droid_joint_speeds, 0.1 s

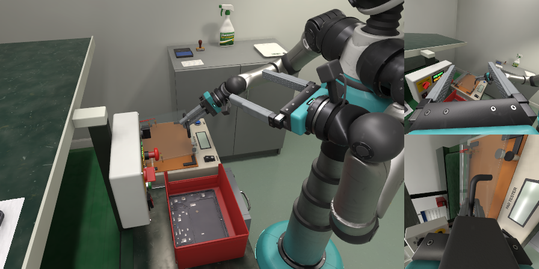R joints -18 49 -4 120 -164 40 -53, 427 -291 147, 83 5 -56, -56 1 -83, 12. L joints 26 16 26 137 -87 92 3, 346 104 488, 45 -89 -7, -85 -45 27, 80. Torso joints 304. Camera 540 563 745, -16 -78 -60, -98 21 0

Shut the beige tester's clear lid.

[-0.05, -0.18, 0.04, -0.06, -0.02, -0.05, -0.18, 0.91, 0.00, 0.01, 0.01, -0.01, 0.01, 0.00, 0.00, 0.00, -0.002]
